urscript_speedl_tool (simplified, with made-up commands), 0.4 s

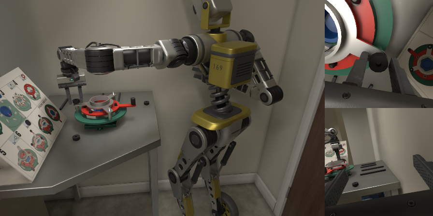R 186 376 1233, -97 -25 3, 5 -5 100, 110. L -392 402 905, -1 100 0, -93 0 -36, 36. Base. Camera 514, 0 44 90, 100 1 0

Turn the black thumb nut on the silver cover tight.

right: speedl(in_tool([0.000, 0.000, 0.000, 0.00, 0.00, 0.00]), a=5)
right: rq_move(0)
left: speedl(in_tool([0.001, 0.000, 0.000, 0.00, 0.00, 2.05]), a=5)
left: rq_move(255)
set_base([0.000, 0.000, 0.000])
